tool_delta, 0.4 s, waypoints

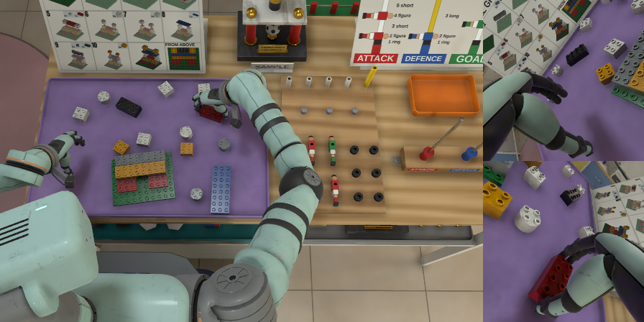R -77 1122 558, 0 100 0, -93 0 36, 65, tips 13 1 104, 20 79 105, 5 79 105. L -404 1045 395, 0 100 -1, -16 -1 -99, 66, tips 13 0 105, 20 -79 105, 5 -79 106. Base. Camera 1949, 0 94 35, 100 0 0

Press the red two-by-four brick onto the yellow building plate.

R500500501500500500481t500507500i500497500m500496500 L427490482502500515501t500499500i500501500m500500500 B500500500
